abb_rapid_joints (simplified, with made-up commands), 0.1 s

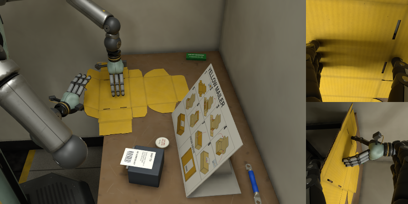R joints 32 35 -118 114 61 -17 24, 357 50 95, 70 68 -22, 16 15 98, 126, tips 0 -79 143, 23 74 146, 0 74 147, -23 74 147. L joints 79 24 -110 81 -64 -6 39, 538 142 17, 0 0 -100, 32 95 0, 126, tips 0 76 145, 23 -74 147, 0 -74 146, -23 -74 146. Torso joints 813. Base. Camera 209 -1027 942, 31 69 -66, 91 -42 -2
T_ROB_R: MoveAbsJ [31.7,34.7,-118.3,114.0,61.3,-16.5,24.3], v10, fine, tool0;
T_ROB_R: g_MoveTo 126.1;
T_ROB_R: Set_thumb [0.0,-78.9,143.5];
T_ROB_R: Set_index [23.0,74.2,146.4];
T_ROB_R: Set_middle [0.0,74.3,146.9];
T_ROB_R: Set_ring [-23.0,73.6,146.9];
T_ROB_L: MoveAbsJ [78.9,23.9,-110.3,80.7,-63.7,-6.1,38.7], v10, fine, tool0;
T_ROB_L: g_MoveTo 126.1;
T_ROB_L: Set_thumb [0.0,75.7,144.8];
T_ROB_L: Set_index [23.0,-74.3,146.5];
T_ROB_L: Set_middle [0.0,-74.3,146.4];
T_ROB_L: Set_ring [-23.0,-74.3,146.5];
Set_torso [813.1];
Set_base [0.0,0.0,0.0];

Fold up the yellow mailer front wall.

T_ROB_R: MoveAbsJ [38.8,38.4,-119.7,117.7,55.6,-16.8,28.6], v300, fine, tool0;
T_ROB_R: Set_thumb [0.0,-74.4,145.2];
T_ROB_R: Set_index [23.0,73.6,146.4];
T_ROB_R: Set_middle [0.0,74.2,146.9];
T_ROB_R: Set_ring [-23.0,73.6,146.7];
T_ROB_L: MoveAbsJ [78.3,23.6,-110.8,80.3,-63.6,-6.1,38.3], v80, fine, tool0;
T_ROB_L: g_MoveTo 117.8;
T_ROB_L: Set_thumb [0.0,66.1,148.7];
T_ROB_L: Set_index [23.0,-69.8,148.4];
T_ROB_L: Set_middle [0.0,-69.3,148.4];
T_ROB_L: Set_ring [-23.0,-69.3,148.5];
Set_torso [811.9];
